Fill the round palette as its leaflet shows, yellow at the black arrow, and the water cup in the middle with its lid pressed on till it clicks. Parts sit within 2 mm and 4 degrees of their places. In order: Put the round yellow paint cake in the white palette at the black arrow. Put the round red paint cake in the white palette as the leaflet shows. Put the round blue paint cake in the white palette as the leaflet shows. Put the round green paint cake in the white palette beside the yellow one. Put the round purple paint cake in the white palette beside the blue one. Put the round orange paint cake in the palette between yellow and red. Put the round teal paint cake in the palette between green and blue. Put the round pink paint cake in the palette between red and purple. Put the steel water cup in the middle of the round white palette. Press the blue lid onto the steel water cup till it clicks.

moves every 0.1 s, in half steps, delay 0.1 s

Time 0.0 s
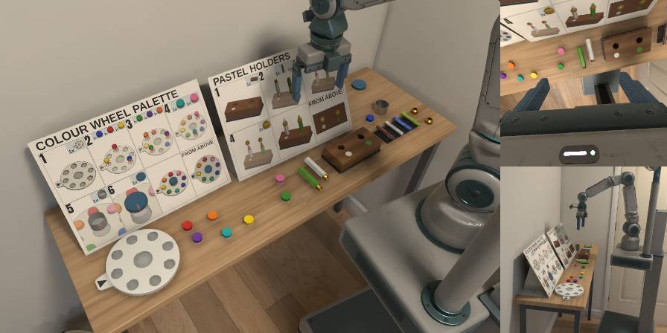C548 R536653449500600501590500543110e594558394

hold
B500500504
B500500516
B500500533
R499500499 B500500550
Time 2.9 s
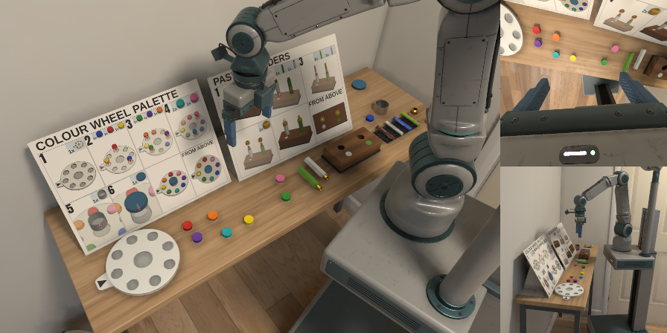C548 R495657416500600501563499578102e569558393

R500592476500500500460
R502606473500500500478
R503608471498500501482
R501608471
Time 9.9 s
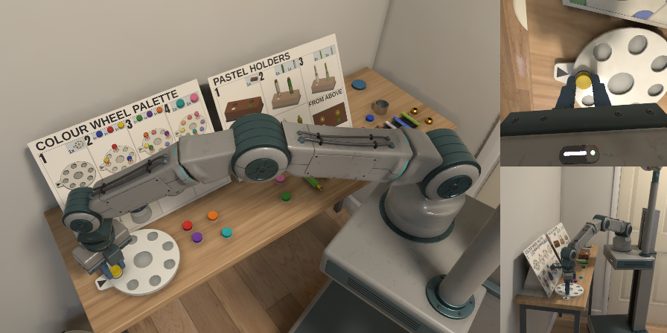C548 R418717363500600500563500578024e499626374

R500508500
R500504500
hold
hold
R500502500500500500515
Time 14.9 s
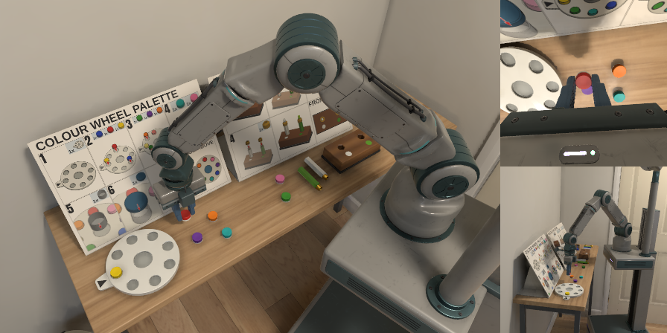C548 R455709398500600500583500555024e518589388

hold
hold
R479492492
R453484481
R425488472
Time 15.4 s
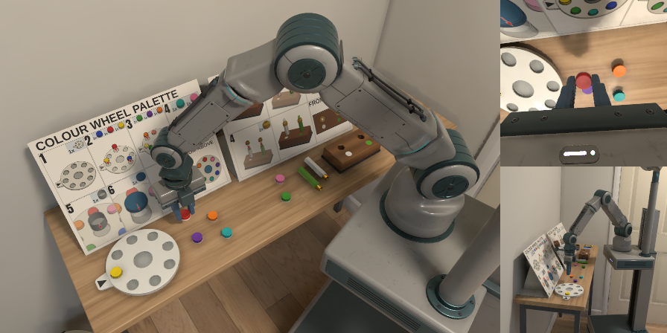C548 R452708397500600500583500555024e516591387

R407496466
R399502463
R402506464
R420514471
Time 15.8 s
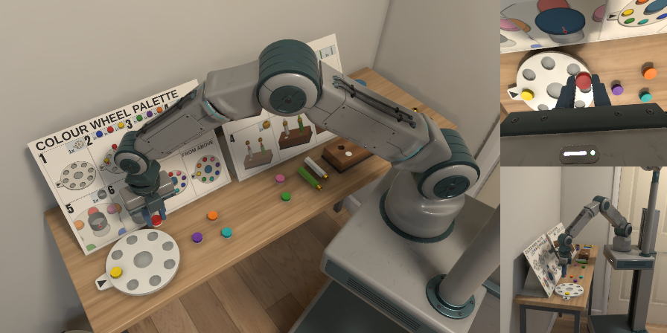C548 R433707390500600501583499555024e507605384

R441520480
R467524488
R484522494
R495518498
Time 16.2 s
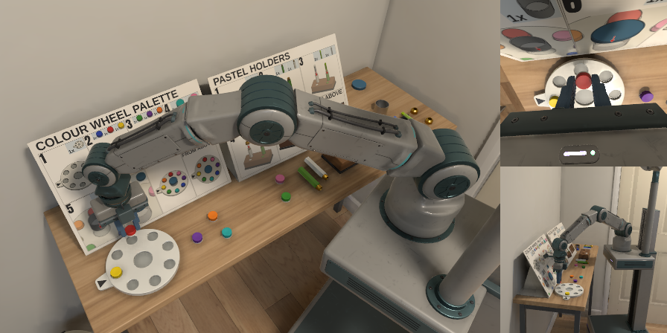C548 R422711386500600501583500555024e502616383

R498512501
R498506501
R500502500
hold
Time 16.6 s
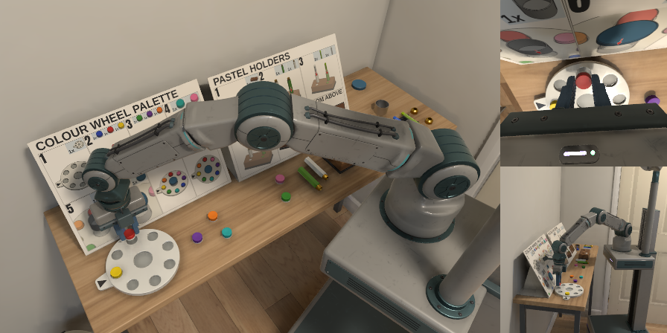C548 R422713386500600500583500555024e501617383

hold
R501508502
R501518502
R501524502
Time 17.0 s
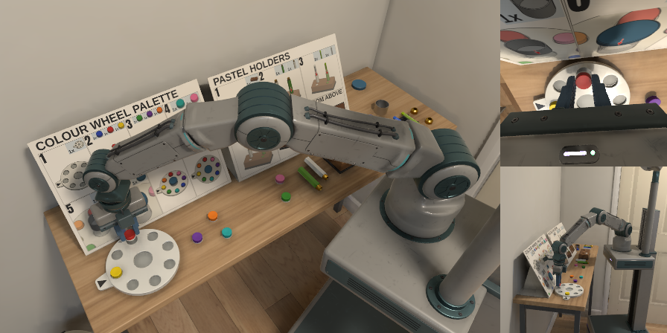C548 R422715386500600501583500555024e501618383

R500520500
R500514500
R500510500
hold
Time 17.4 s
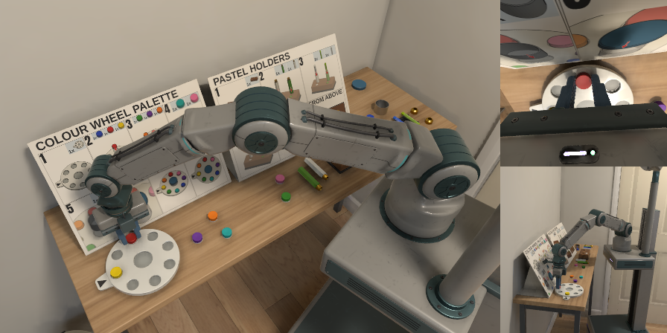C548 R422719386500600500583500555024e500620383

hold
R501502502499500498514
R501502502499500498511
hold
R502500499
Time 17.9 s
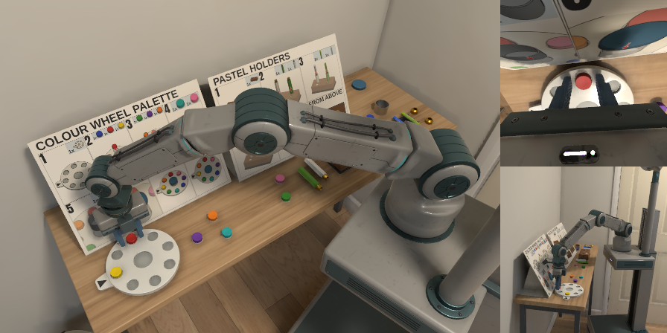C548 R422719386500600500583500555035e500620383

R502496499
R500478500
R504456505
R525434518
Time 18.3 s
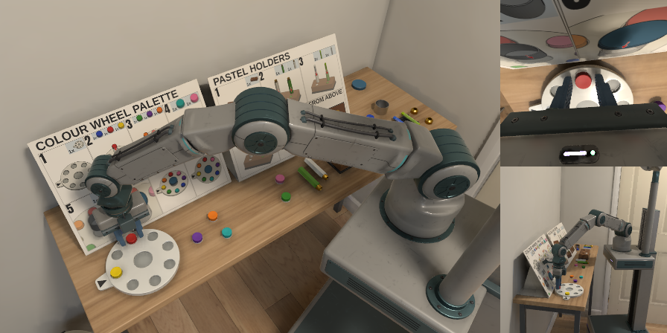C548 R422716386500600500583500555035e501617383

R547426534
R572442552
R588468562
R594488566
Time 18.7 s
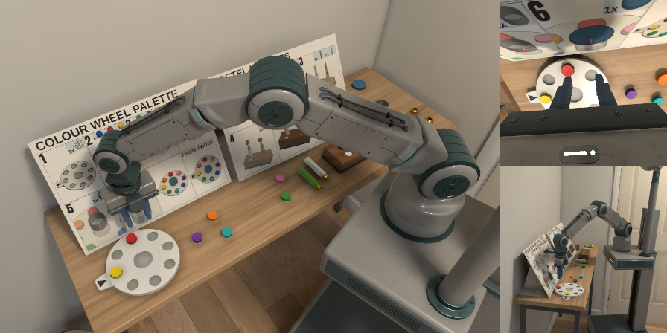C548 R433704394500600500583500555035e510599388

R595496568500500500500
R595500568
R595498568
R595498568
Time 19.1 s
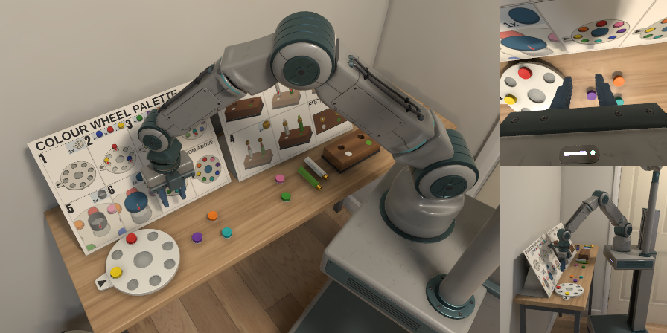C548 R453703408500600500583500555035e520587395

R595498568
R595500568
R595500568
R595500568
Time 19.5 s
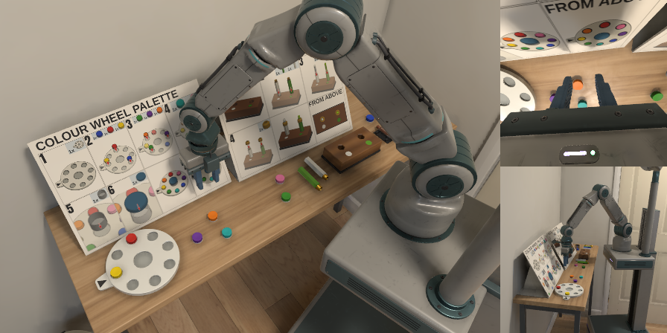C548 R473703422500600500583500555035e530579402

R595498568
R594500566
R594500566500500500503
R595500568
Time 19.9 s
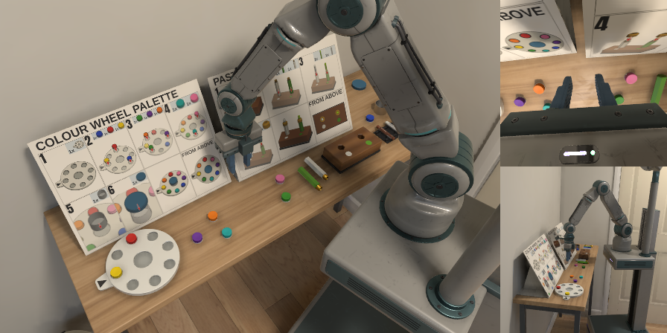C548 R490703434500600500583500555035e537574408

R593498569502500499495
R593500569
R594500566
R595500568
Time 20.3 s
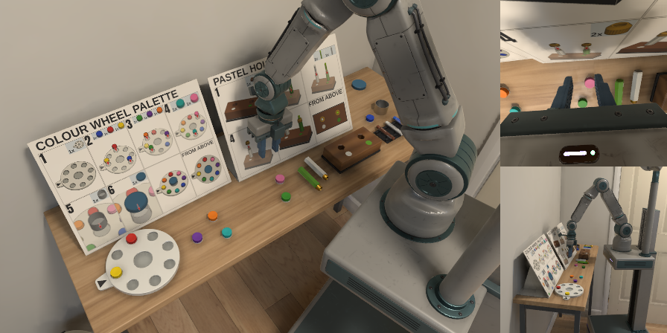C548 R512703450500600500583500556033e549570418

R595498568
R594500566
R592500567500500500500
R593500569
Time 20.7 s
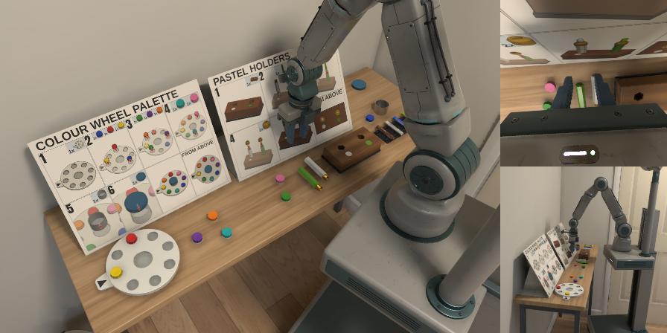C548 R532703463500600500583500556033e559569426

R595500568
R594500566
R592500567
R593500569
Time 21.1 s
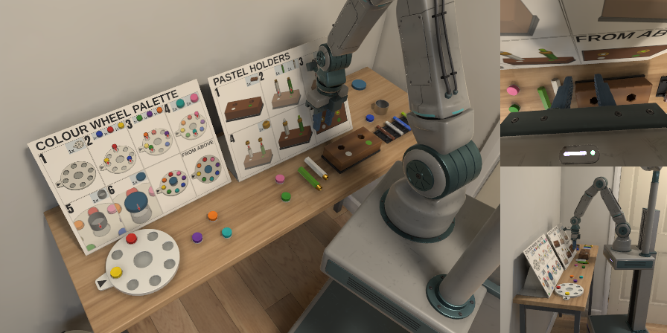C548 R552703477500600500583500556033e569570434

R595500568
R595500568500500500500
R592502567
R592508567
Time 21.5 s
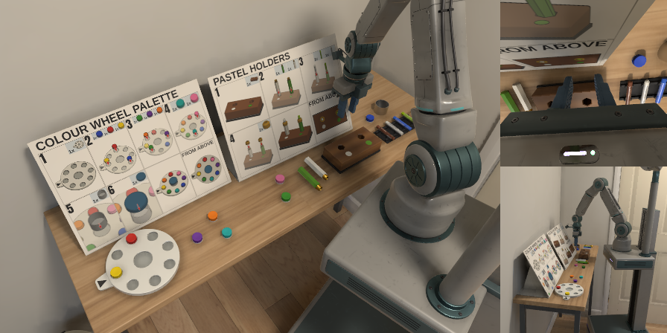C548 R569703490500600500583500556033e576572440

R589514564
R573528553e528532545
R552536539
R527536521
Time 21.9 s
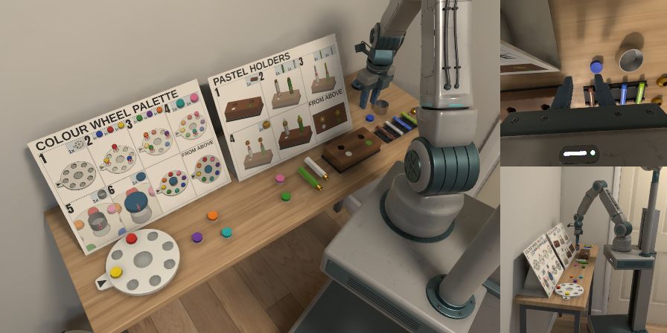C548 R589707503500600500583500556033e586580451

R513530510
R505522502
R500514500
hold
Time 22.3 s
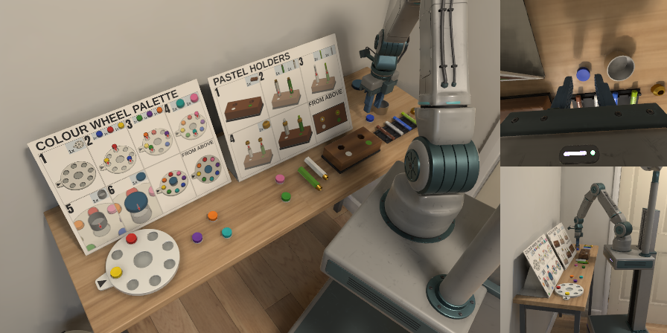C548 R592713505500600500583500556033e587583455

hold
R500500500
hold
R500504500
R502516495
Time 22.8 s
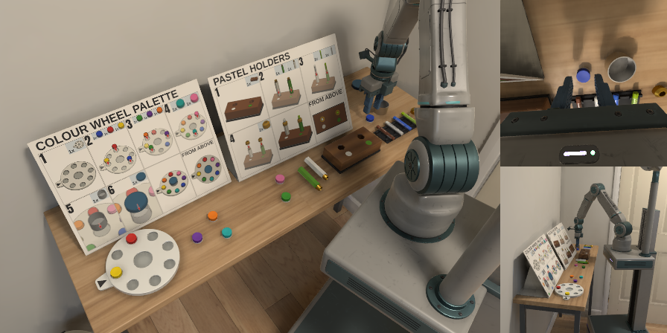C548 R591713505500600500583500556033e587583455

R503530492
R504532494
R501526497
R499516498
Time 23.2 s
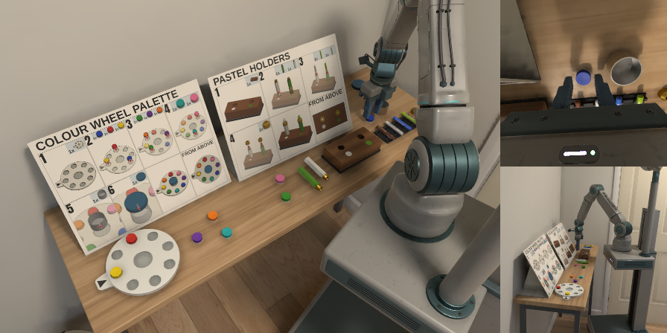C548 R592718504500600500583500556033e587585457

R500510500
hold
hold
R500500500500500500467
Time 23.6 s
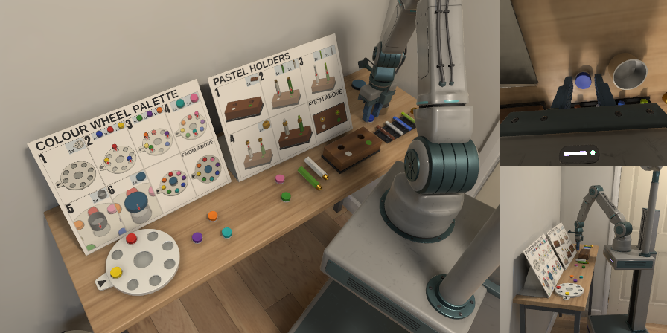C548 R592721504500600500583500556033e587587459

hold
hold
hold
R500498500
R500488500
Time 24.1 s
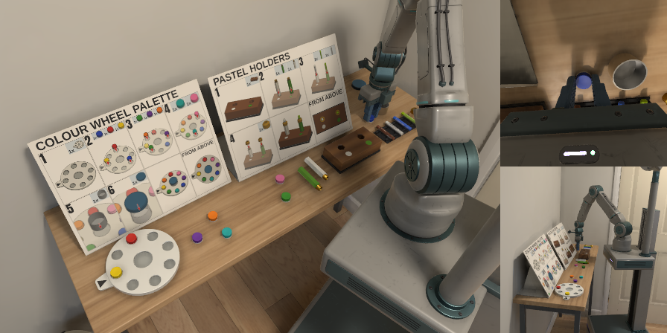C548 R592721504500600500583500556024e587587459

R500474500
R500460500
R500452500
R499456498
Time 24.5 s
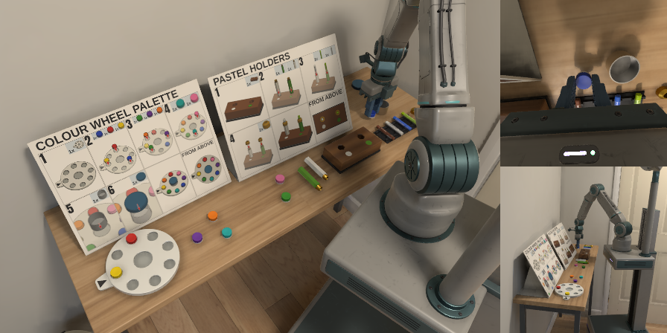C548 R592713504500600500583500556024e587583454

R499466498
R500482500
hold
hold
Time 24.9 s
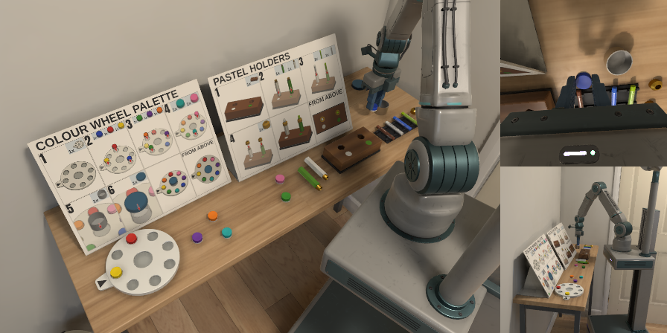C548 R592709504500600500583500556024e587580452

R489478490
R474458474
R449460452
R430480434
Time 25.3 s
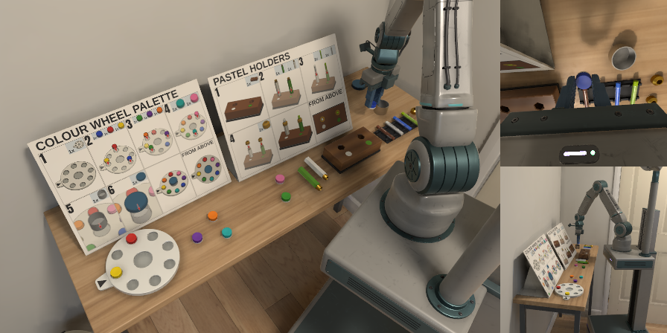C548 R587703499500600500583500555024e584575445

R420494426
R418498422
R418500420
R418500422
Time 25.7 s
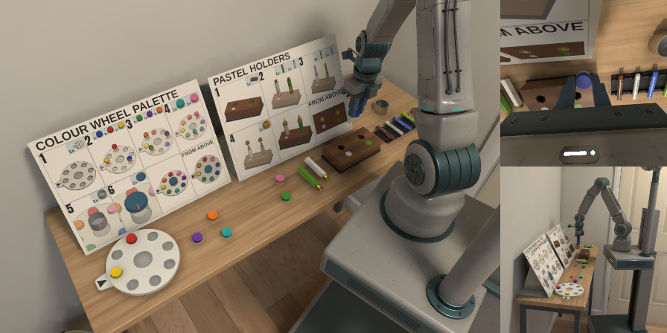C548 R569702483500600500583500556024e576570436

R418500422
R418500422
R420500421
R418498422
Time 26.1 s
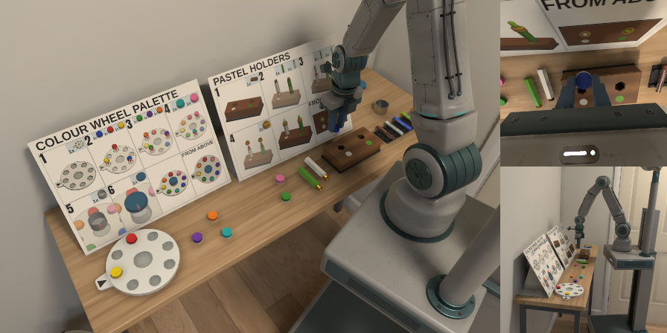C548 R552702467500600500583500556024e568567427

R418500422
R418500422
R419500424
R419500424
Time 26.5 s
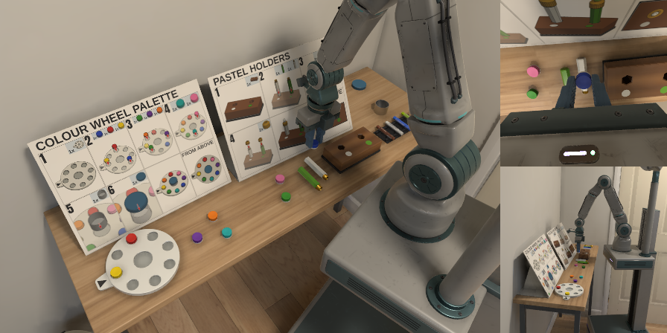C548 R537702453500600500583500556024e561566420

R418500422
R418500422
R418500422
R419500424500500500500
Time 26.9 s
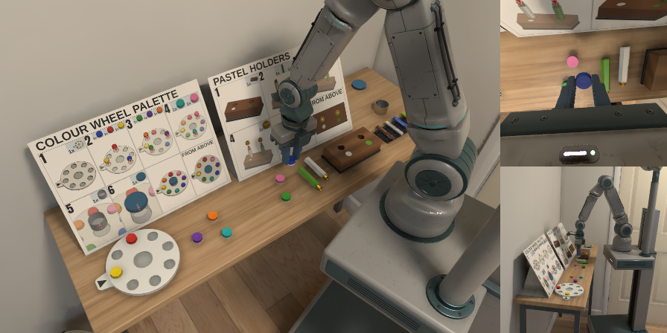C548 R520702437500600500583500556024e553566411

R417500425
R418500422
R418500422
R419500424
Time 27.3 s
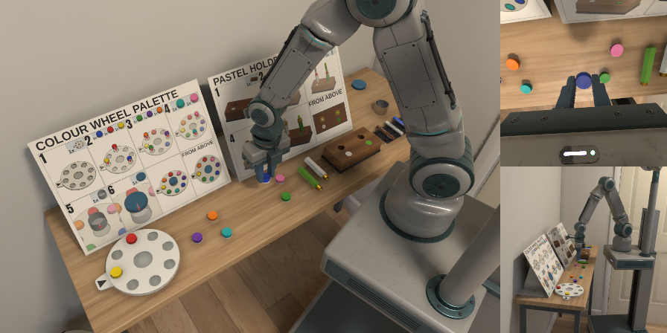C548 R500702419500600501583500555024e543569400

R419500424
R418500422
R418500422
R417500423
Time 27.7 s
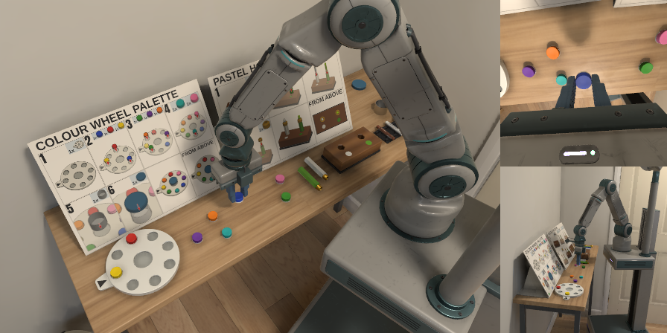C548 R483702403500600501583500555024e535574391

R419500424
R419500424
R418500422
R417502423
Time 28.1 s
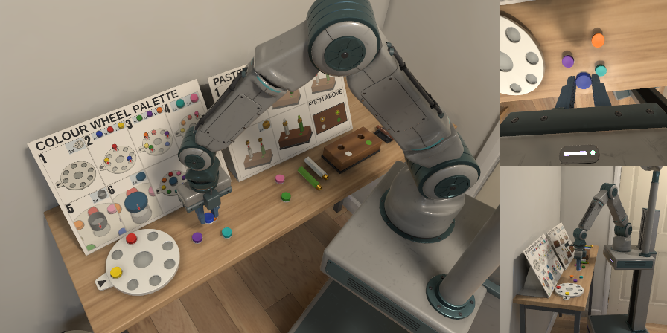C548 R468702389500600501583500555024e529578385

R419510424
R423520428
R441532445
R460540463
